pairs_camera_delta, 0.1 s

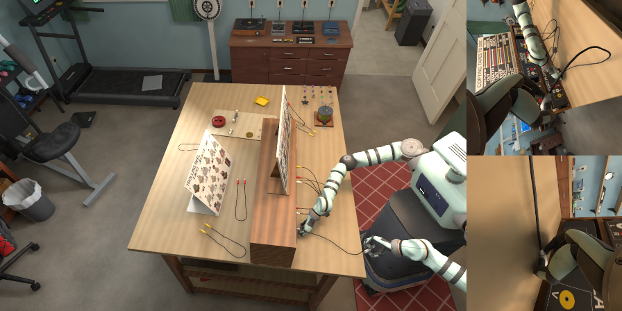R 355 401 1493, -49 41 77, -32 73 -60, 2, tips 15 28 89, 15 49 91, 6 36 58. L 566 409 1183, -61 68 41, 35 69 -63, 2, tips 15 -28 91, 15 -48 92, 5 -38 53. Base. Camera 1413, -6 -65 -76

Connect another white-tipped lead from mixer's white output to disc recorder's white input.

R: position x=+0 y=+0 z=+0 grip=-2 thumb thumb_x=+0 thumb_y=+1 thumb_z=-1 index index_x=+0 index_y=-2 index_z=-1 middle middle_x=+0 middle_y=+0 middle_z=-2 | L: position x=+0 y=+0 z=+0 rotation rx=+0.0 ry=+0.0 rz=-0.1 grip=-2 thumb thumb_x=+0 thumb_y=-5 thumb_z=-2 index index_x=+1 index_y=+6 index_z=-3 middle middle_x=+0 middle_y=+0 middle_z=+0 | base forward=+0 left=+0 turn_left=+0.0
